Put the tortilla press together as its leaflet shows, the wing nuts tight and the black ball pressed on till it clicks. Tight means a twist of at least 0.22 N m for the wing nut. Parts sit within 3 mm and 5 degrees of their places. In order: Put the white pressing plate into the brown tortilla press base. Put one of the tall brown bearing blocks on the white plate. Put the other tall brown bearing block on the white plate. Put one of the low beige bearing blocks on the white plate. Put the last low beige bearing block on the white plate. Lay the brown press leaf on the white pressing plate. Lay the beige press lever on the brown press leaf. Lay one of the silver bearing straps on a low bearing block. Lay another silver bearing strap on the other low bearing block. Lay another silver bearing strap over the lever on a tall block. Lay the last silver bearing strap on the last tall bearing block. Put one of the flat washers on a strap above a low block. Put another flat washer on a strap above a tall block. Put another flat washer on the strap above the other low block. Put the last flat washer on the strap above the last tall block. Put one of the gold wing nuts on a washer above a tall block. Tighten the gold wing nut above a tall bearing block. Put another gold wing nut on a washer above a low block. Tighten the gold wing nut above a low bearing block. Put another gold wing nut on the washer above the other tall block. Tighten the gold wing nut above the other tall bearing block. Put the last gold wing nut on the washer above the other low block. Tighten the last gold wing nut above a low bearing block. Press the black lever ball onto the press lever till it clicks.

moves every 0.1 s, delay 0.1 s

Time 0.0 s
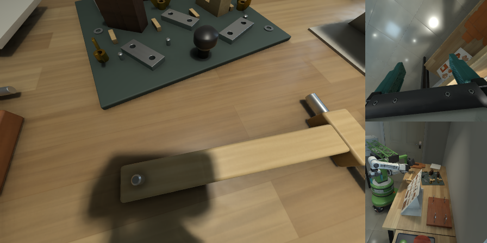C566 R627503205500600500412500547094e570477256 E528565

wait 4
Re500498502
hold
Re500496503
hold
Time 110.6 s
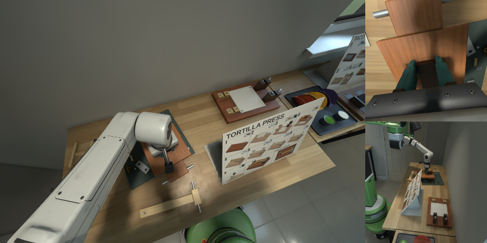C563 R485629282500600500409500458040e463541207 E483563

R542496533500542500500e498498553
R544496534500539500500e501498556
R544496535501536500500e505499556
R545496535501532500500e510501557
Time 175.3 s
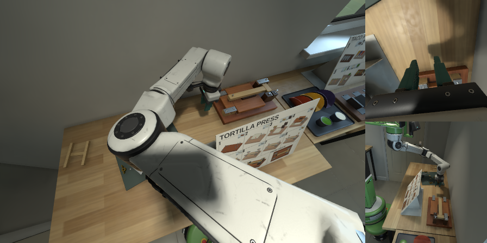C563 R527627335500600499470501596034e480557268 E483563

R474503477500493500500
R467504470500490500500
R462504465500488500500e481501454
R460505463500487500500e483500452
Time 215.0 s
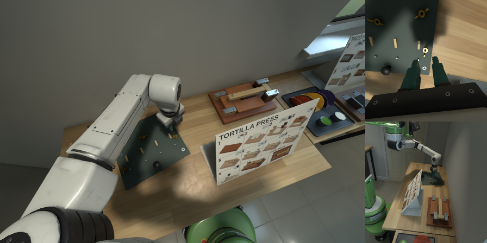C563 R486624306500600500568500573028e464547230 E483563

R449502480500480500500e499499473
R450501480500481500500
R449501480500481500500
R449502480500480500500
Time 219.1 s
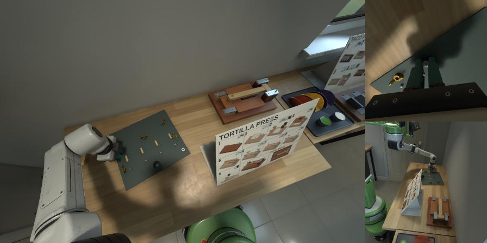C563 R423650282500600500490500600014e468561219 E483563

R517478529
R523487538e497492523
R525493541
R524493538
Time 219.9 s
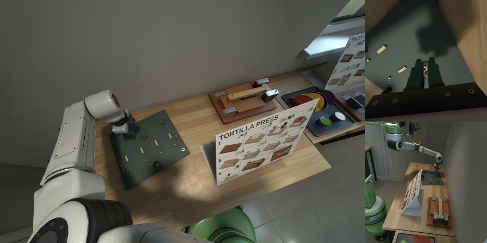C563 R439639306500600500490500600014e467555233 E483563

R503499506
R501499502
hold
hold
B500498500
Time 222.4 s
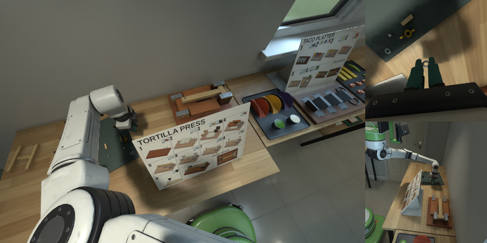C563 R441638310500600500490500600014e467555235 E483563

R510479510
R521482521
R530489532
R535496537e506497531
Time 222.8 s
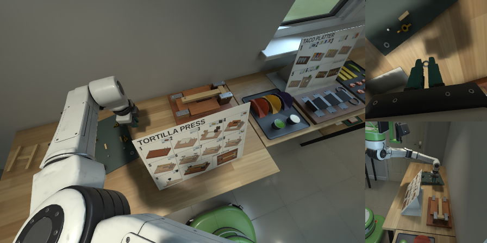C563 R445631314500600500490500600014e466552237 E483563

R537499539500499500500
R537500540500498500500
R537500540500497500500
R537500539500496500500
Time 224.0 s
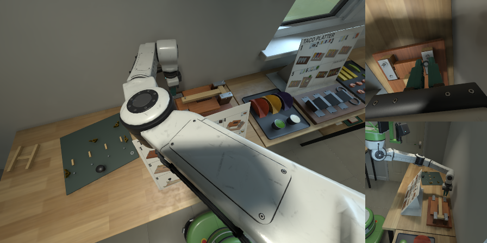C563 R487631359500600500471500596014e486553279 E483563

R500506500
hold
hold
R497502498
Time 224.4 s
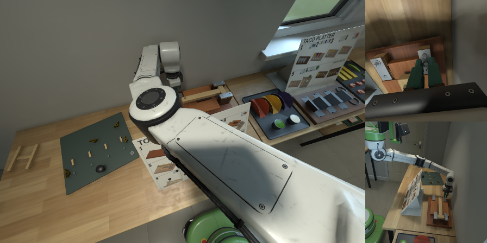C563 R488634361500600500470500595014e488554280 E483563

R494504498
R494504498
R496502498500500501500
R497501498
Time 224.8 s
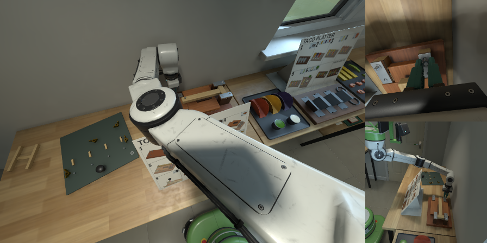C563 R486635360500600500470500595014e488555280 E483563

hold
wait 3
R500500500
R500501500
R500502500
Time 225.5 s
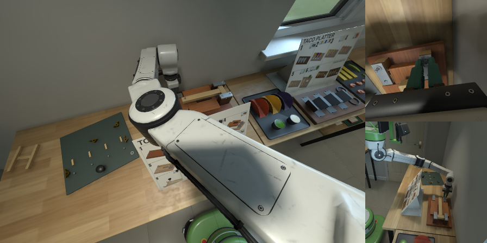C563 R486636360499600500470500595014e488555280 E483563

R500503500
R500504500
R500504500
R500503500
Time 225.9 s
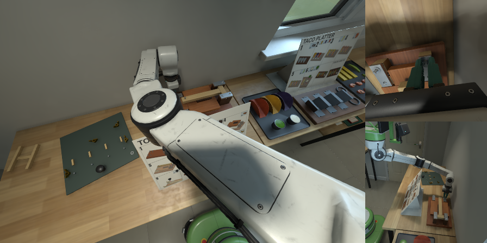C563 R486637360500600500470500595014e488556280 E483563

R500503500
R500503500
R500503500
hold
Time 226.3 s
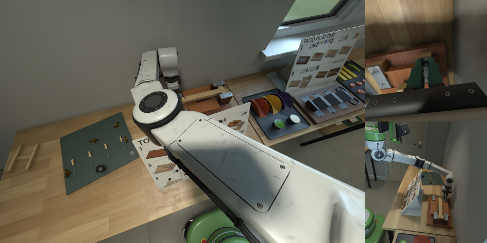C563 R485639360500600500470500595014e489557280 E483563

hold
hold
R500500500500500500510
R500500500500500500507
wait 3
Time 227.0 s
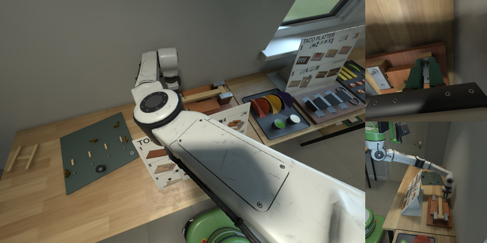C563 R485639360500600500470500595021e489557280 E483563

R501499500
hold
hold
hold
R500491500
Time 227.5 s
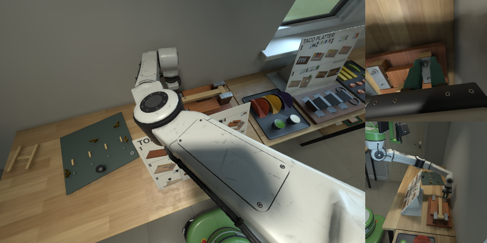C563 R486639360500600500470500595021e489557280 E483563

R499482498500500500507
R493477489e483488486
R485480477e476489476
R478491465e473495466
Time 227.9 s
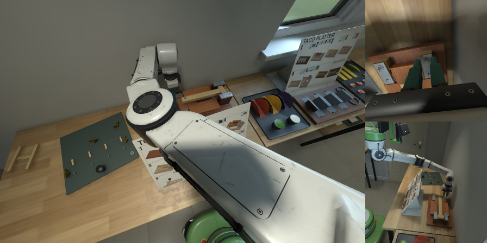C563 R485633358499600500470500595021e486554278 E483563

R473501458e474501459
R471507455e476503455
R471508455500499499500
R472508455500496499500
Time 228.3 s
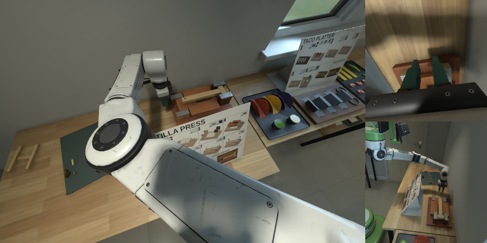C563 R474632342499600500470499595028e475553261 E483563

R471508454499493500500
R471507454499489500500
R471507455500486500500e491502459
R472508455500482500500e493502460
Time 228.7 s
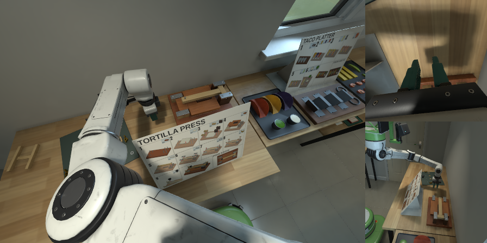C563 R462635323500600500461500592028e469556243 E483563

R472508455500479500500e496504460
R471508455500476500500e498505462
R471507455500474500500e500504464
R472507457499473499500e502504467
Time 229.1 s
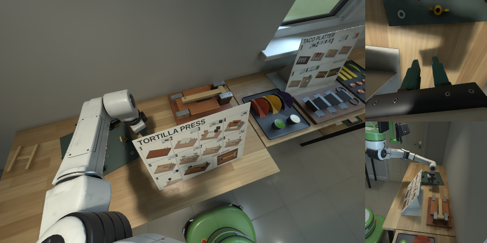C563 R450639304500600501435499576028e467557226 E483563

R475507460500475499500e503505470
R479507466500479500500
R484508474499484500500
R491510486499491500500
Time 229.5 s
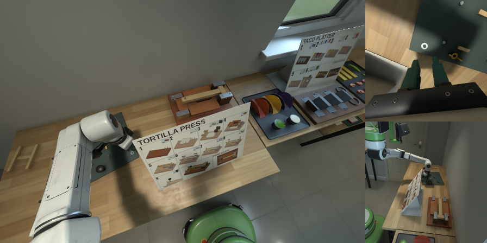C563 R439642287500600501413500549028e468559213 E483563

R497511495
R500507499
hold
hold
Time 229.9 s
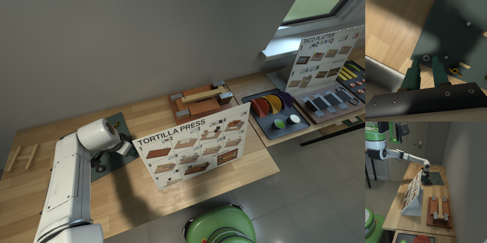C563 R436646283500600500409500542028e469561212 E483563

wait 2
R500505501
R500511501
R501515501
R501514500501499501500
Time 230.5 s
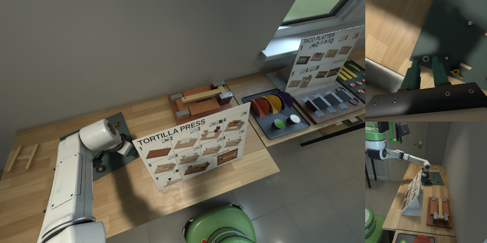C563 R437648284500600500409500542028e469563212 E483563

R500512500
R500508500500500500500
R500504500
hold
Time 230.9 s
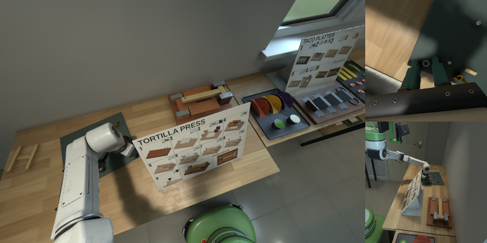C563 R437653284500600500409500541028e470566214 E483563

R500501500500500500483
hold
hold
hold
hold
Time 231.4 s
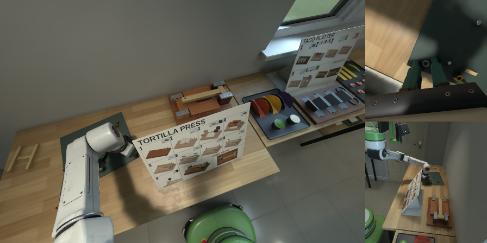C563 R437653284500600500409500541020e470566214 E483563

hold
hold
R501501500500500500496
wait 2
R501492500
R501481500e495488494
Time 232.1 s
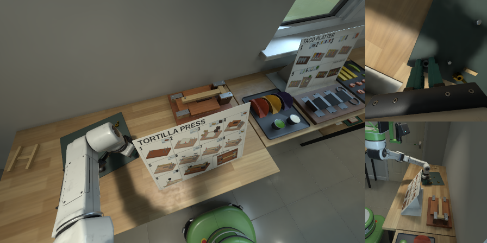C563 R437653284500600500409500541014e470566214 E483563

R504468503500501500500e493482492
R511464509500502500490e493481495
R524471519500505500500e495487503
R536483528500507500500e496493514
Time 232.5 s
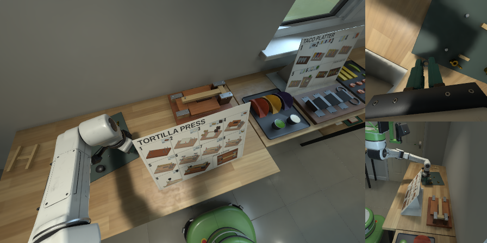C563 R440640286499600500410499543014e468560211 E483563

R542492533500508499500e498498520
R542493533500508499500e499500523
R543493532500508500500e499500525
R543494533500509500500e500500528
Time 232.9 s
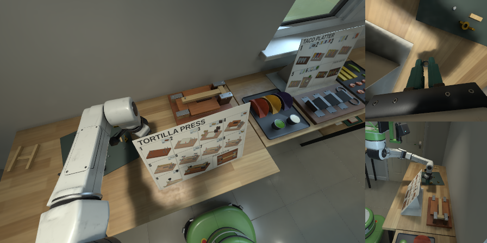C563 R457637300500600500415500553014e467558219 E483563

R542494533500509500500e501500531
R542493533500508500500e503500533
R543493533500508500500e504499534
R543493533500508499500e506499536
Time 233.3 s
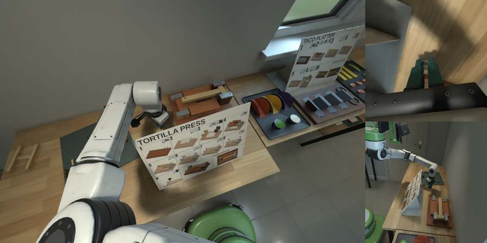C563 R475634314499600500423500563014e467558231 E483563

R542493533500508499500
R542493533501509500500
R543494533501509500500
R543494533500508500500e514497541
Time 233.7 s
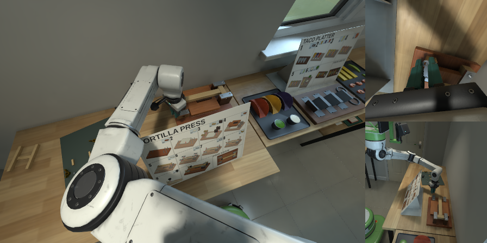C563 R493631328500600500432500573014e470558247 E483563

R542493533500508500500
R542493533500508500500
R542493533501508500500
R543493533501509500500e525496541
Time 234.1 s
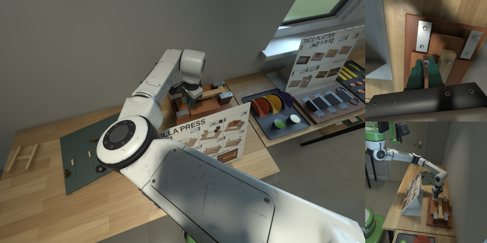C563 R511628342500600500440500580014e478557264 E483563

R543493533501509500500e527494540
R542493533500508500500e530494539
R542493533500508500500e533495538
R543493533501508500500e535494536
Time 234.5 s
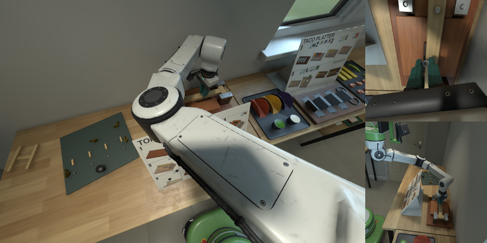C563 R529626356500600500451500587014e489555281 E483563

R543493533501508500500e538494534
R542493533501508500500e541492533
R540494531500508500500
R537494529501508500500
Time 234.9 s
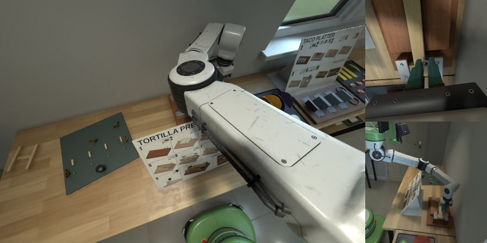C563 R547623370500600500462500592014e505552296 E483563

R531497524501507500500
R524501518501505500500
R514506510
R505509504
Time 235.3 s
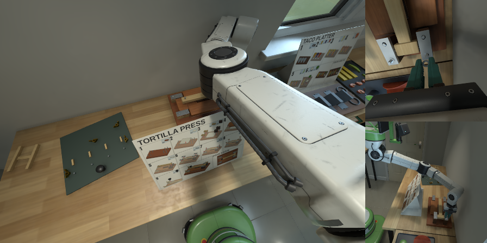C563 R559623379500600500470500595014e521550305 E483563

R500507501
hold
hold
hold
R496501498499500500500
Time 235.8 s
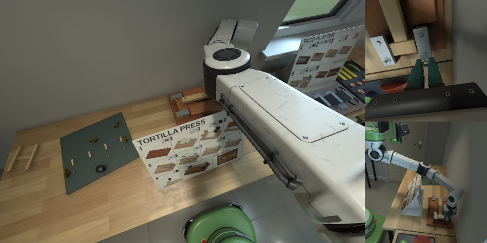C563 R559625379500600501470499595014e524552306 E483563

R493502498
R493503498
R495502498
R497501499
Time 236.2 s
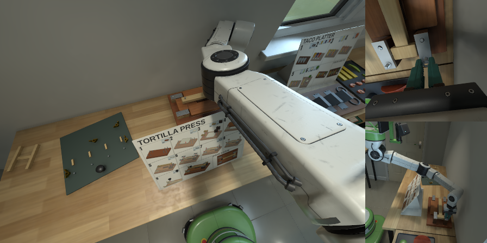C563 R557626379500600500470500595014e523552305 E483563

hold
hold
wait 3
R501501499
R501502499
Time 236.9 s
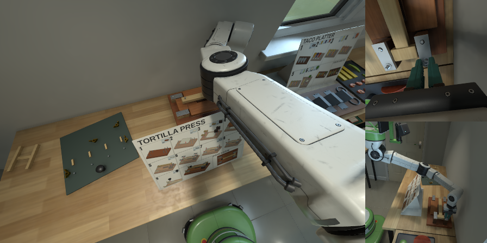C563 R556626379500600500470500595014e522552305 E483563

R500503500
R500504500
R500504500
R500503500
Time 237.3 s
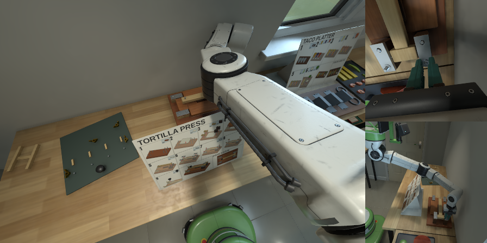C563 R557628379500600500470500595014e523553305 E483563

R500503500
R500504499
R500503499
hold
